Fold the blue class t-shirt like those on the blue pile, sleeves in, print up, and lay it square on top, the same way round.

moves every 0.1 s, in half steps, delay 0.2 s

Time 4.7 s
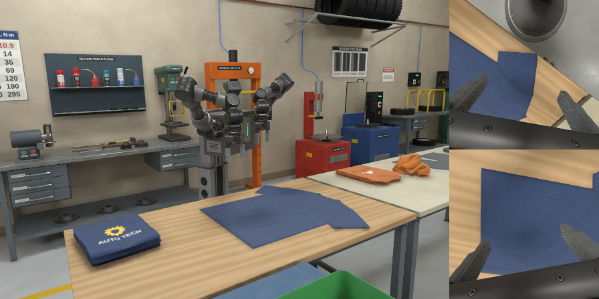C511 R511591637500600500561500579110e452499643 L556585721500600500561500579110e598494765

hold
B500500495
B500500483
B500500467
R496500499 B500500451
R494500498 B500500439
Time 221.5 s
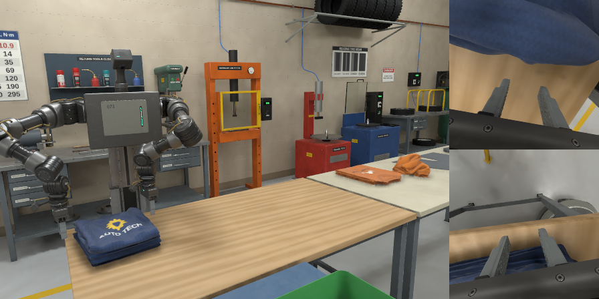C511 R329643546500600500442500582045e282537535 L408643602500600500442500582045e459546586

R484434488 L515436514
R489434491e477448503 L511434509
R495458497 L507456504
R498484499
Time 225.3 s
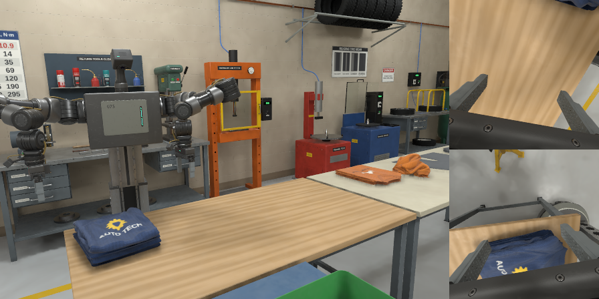C511 R319597535500600500443500582110e264506543 L452597598500600500443500582110e504502616

hold
L500498500
hold
hold
hold
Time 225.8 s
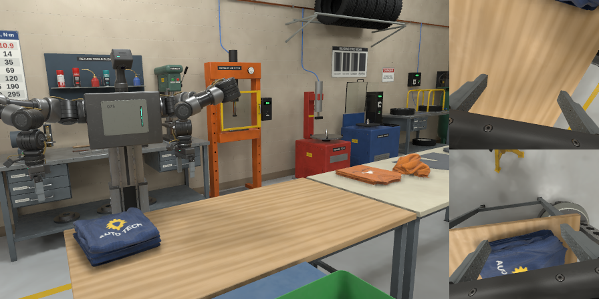C511 R319597535500600500443500582110e264506543 L452597598500600500443500582110e504502616

done
